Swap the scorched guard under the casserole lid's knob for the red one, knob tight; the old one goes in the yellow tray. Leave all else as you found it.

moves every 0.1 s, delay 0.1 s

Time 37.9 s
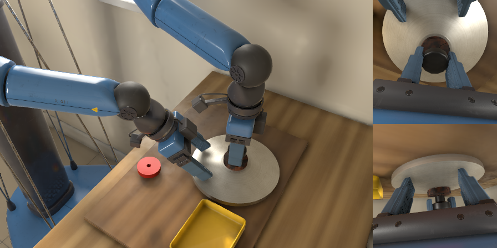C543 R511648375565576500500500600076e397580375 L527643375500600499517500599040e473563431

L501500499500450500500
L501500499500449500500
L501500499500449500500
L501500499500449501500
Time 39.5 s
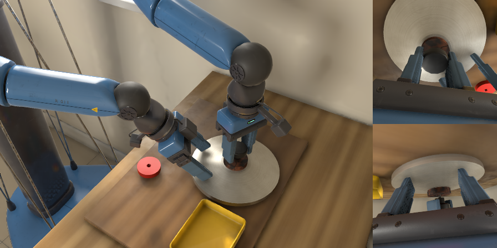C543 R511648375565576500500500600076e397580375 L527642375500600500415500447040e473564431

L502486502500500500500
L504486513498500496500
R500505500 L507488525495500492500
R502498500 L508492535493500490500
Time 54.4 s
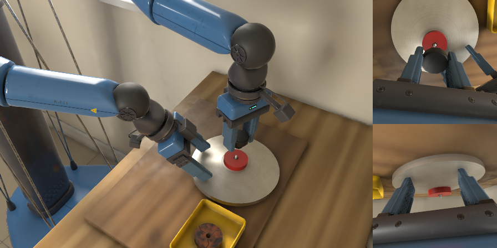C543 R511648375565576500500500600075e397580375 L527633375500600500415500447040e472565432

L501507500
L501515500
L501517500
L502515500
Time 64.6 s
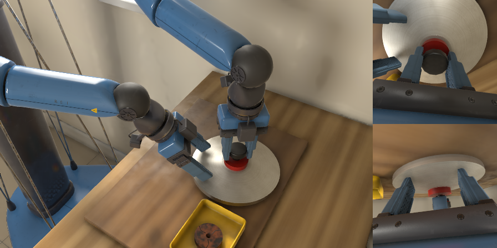C543 R511648375565576500500500600075e397580375 L527643376500600500600500501040e474563430

L502501498500555500500
L501501498499555500500
L501501498500555500500
L501501498500555500500
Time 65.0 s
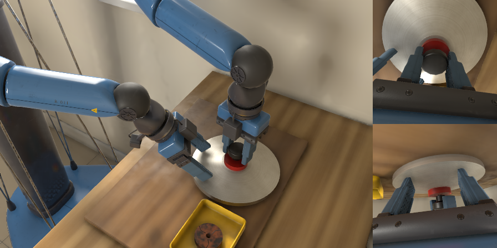C543 R511648375565576500500500600075e397580375 L528643376500600500568500427040e474563430

L501501498500555500500
L501501498500555501500
L500501499500554501500
L500501499500554500500
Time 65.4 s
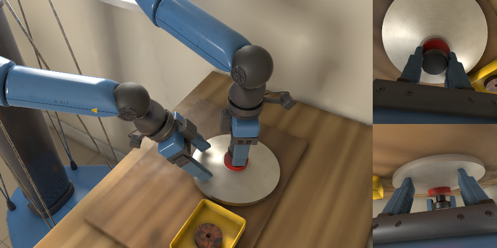C543 R511648375565576500500500600075e397580375 L528643375500600500491500400040e474563430

L500501499500542500500
L501501500500520500500
hold
L501501500500501500500
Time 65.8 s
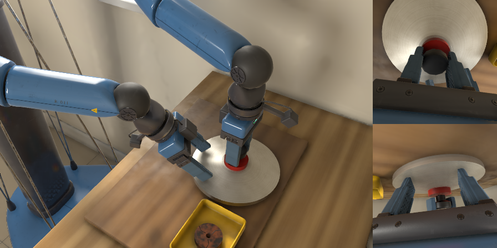C543 R511648375565576500500500600075e397580375 L528643375500600500445500416040e474563430

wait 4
L501502500
hold
hold
L501502500500500500510
L501502500500500500507
hold
hold
hold
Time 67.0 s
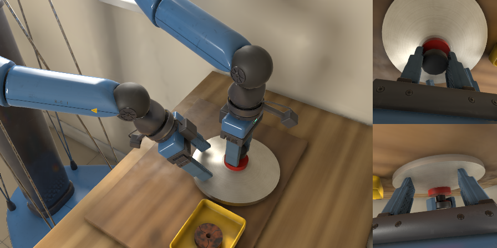C543 R511648375565576500500500600075e397580375 L528643375500600500445500417042e474563430

hold
L501500499500487500500
L501500500500465500500
L501500500500451500500
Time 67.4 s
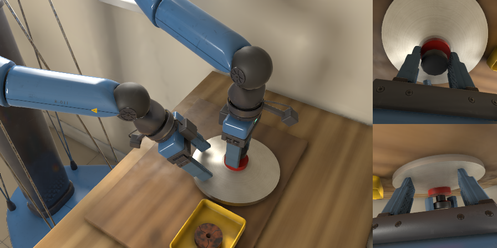C543 R511648375565576500500500600075e397580375 L528643375500600500458500409047e474563430

L501500500500446500500
L501500499500445500500
L501501499500445501500
L501501500500446501500
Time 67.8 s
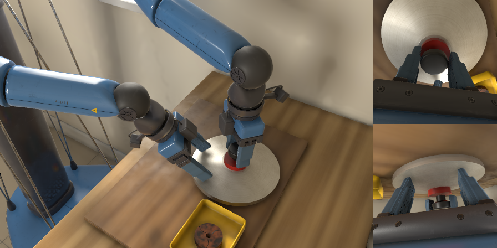C543 R511648375565576500500500600075e397580375 L528643375500600500538500408047e474563430

L501500500500445500500
L501500500500445500500
L501501500500446500500
L501501500500446500500
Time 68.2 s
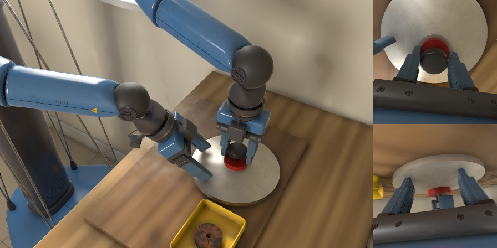C543 R511648375565576500500500600075e397580375 L528643375500600500594500466047e474563430

L501501500500445500500
L501500499500445500500
L501500499500445500500
L501501500500445501500
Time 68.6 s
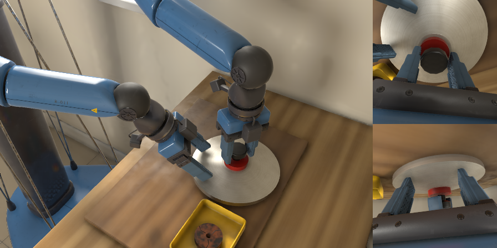C543 R511648375565576500500500600075e397580375 L528643375500600500588500548047e474563430

L501501500500446501500
L501500500500446500500
L501500500500445500500
L501501500500445500500
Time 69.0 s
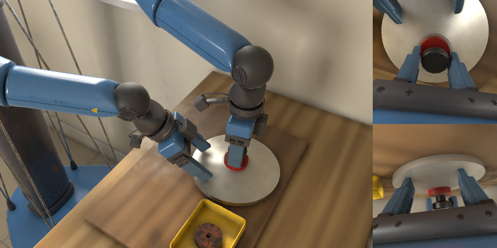C543 R511648375565576500500500600075e397580375 L528643375500600500524500597047e474563430

L501501499500446500500
L501501499500446500500
L501500500500445500500
L501500500500445500500
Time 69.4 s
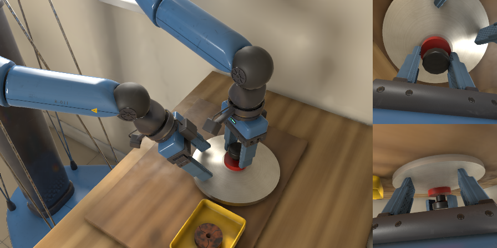C543 R511648375565576500500500600075e397580375 L528643375500600500444500583047e474562430

L501501500500445500500
L501501500500446500500
L501501500500446500500
L501500500500445500500
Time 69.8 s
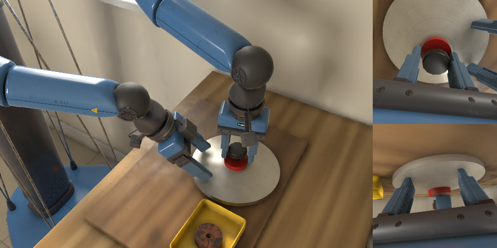C543 R511648375565576500500500600075e397580375 L528643375500600500401500514047e474563430

L501500499500445500500
L500501500500458500500
L500501500500481500500
L501501500500495500500
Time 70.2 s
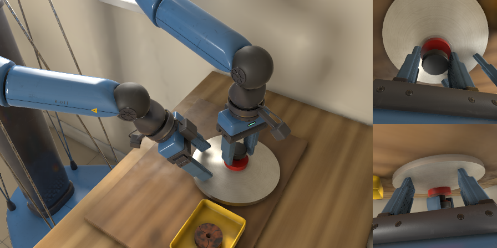C543 R511648375565576500500500600075e397580375 L528643375500600500415500448047e474563430

hold
L501500499500500500482
hold
hold
L501501500
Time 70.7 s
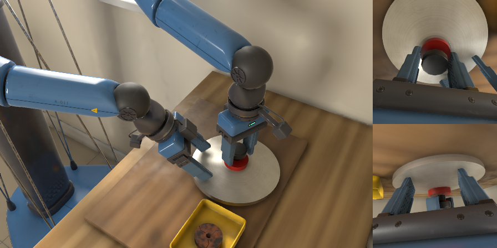C543 R511648375565576500500500600075e397580375 L528643375500600500416500446047e474563430

hold
hold
L501501500500513500500
L501501500500535500500
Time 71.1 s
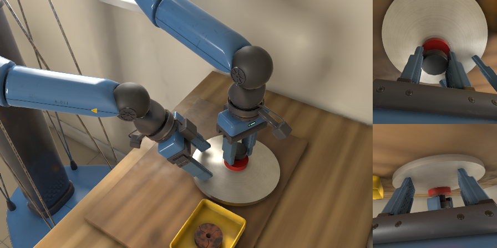C543 R511648375565576500500500600075e397580375 L528643375500600500414500448040e474563430

L502502500500550500500
L502502501500554500500
L502502501500554500500
L502502501500555500500
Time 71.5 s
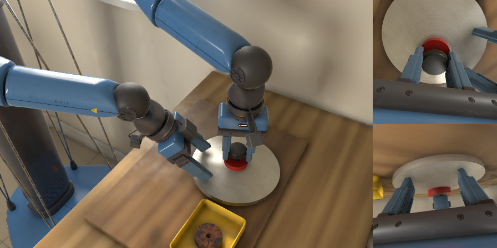C543 R511648375565576500500500600075e397580375 L527643375500600500402500520040e474563430

L503502501500555500500
L503502500500555500500
L503502500500554500500
L504502500500554500500
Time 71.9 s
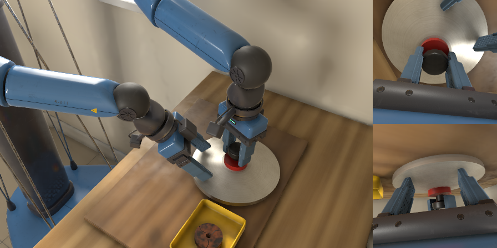C543 R511648375565576500500500600075e397580375 L527643375500600500449500586040e474563430

L504502500500555500500
L504502500500555500500
L504502499500555500500
L504502499500555500500
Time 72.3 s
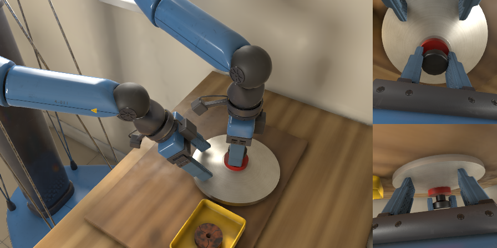C543 R511648375565576500500500600075e397580375 L527643376500600500530500595040e474563430

L504502499500554500500
L504502498500554500500
L504502498500555500500
L503502498499555500500
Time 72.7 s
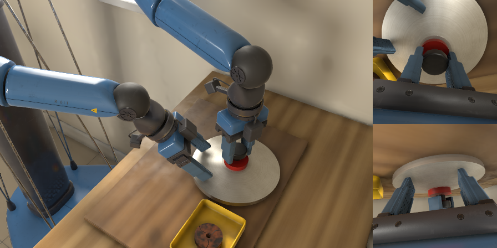C543 R511648375565576500500500600075e397580375 L527643376500600500591500542040e474563430

L503502498499555500500
L503502498499555500500
L502502498500555500500
L502502498500555500500
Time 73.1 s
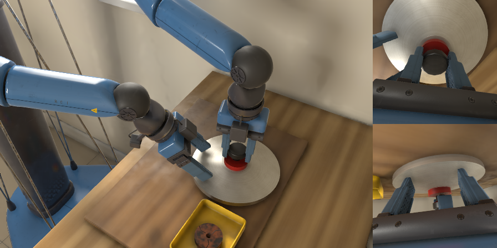C543 R511648375565576500500500600075e397580375 L528643376500600500592500460040e474563430

L502502498500554500500
L501502498500554500500
L501502498500555500500
L501502498500555500500
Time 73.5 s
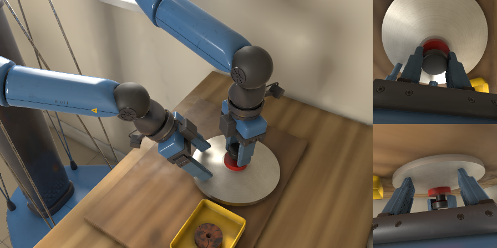C543 R511648375565576500500500600075e397580375 L528643376500600500532500405040e474563430

L501502499500555500500
L501502499500555500500
L501502499500542500500
L501501500500520500500
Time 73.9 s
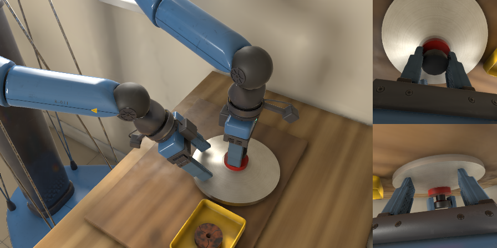C543 R511648375565576500500500600075e397580375 L528643375500600500453500412040e474563430

hold
R499507500
hold
L501501500500500500510
L501501500500500500507
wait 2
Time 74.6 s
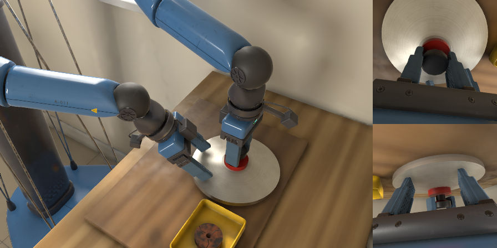C543 R511648375565576500500500600075e397580375 L528643375500600500445500417040e474563430

hold
hold
L501501499500487500500
L501500500500465501500
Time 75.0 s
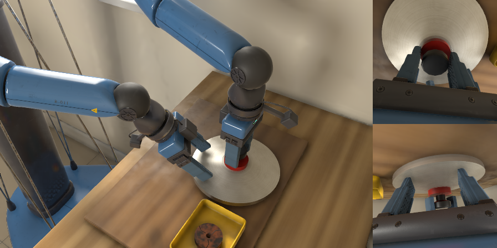C543 R511648375565576500500500600075e397580375 L528643375501600500445500417047e474563430

L501500500500451501500
L501500500500446500500
L500500499500445500500
L500501500500445500500
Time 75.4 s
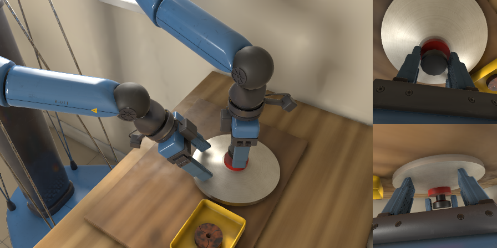C543 R511648375565576500500500600075e397580375 L528643375500600500508500400047e474563430

L501501500500446500500
L501501500500446500500
L501500500500445501500
L501500500500445501500
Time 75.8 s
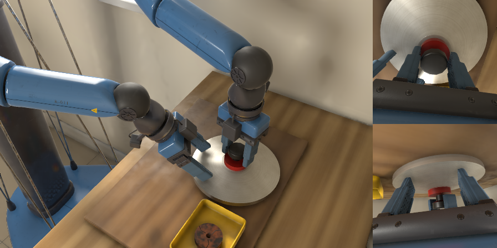C543 R511648375565576500500500600075e397580375 L528643375500600500579500439047e474563430

L501500499500445500500
L501501499500445500500
L501501500500445500500
L501500500500445500500
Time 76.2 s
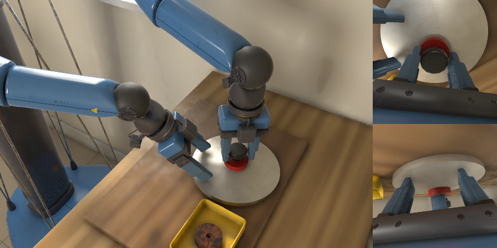C543 R511648375565576500500500600075e397580375 L528643375500600500598500518047e474563430

L500500500500446501500
L501501500500446501500
L501501500500445500500
L501500500500445500500
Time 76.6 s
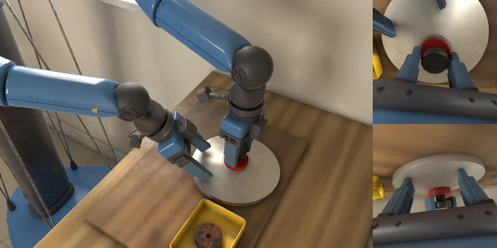C543 R511648375565576500500500600075e397580375 L528643375500600500553500585047e474563430

L501501500500445500500
L501501499500445500500
L501500499500446500500
L501500500500446500500
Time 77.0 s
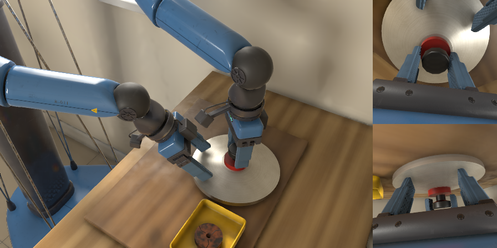C543 R511648375565576500500500600075e397580375 L528643375500600500472500596047e474563430

L501501500500445500500
L501501500500445500500
L501500500500445500500
L500500500500446500500
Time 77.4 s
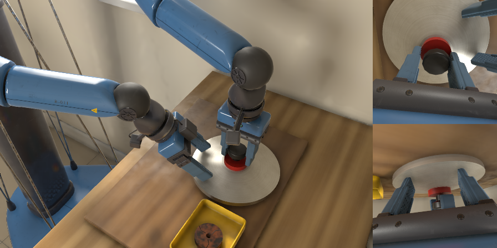C543 R511648375565576500500500600075e397580375 L528643375500600500410500543047e474562430

L500501500500446500500
L501501500500445500500
L501500500500458500500
L501500500500480500500
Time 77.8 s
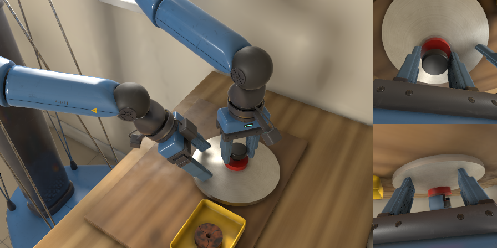C543 R511648375565576500500500600075e397580375 L528643375500600500407500462047e474562430

hold
hold
L501501499500500500482
hold
hold
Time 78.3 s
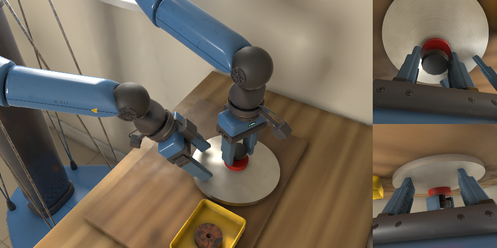C543 R511648375565576500500500600075e397580375 L528643375500600500416500446047e474562430

hold
hold
hold
L501501501500513500500
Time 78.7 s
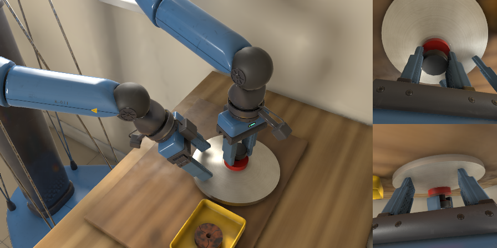C543 R511648375565576500500500600075e397580375 L528643375500600500416500446040e474562430

L501501501500535500500
L501501501500550500500
L502501501500555500500
L502501501500555500500
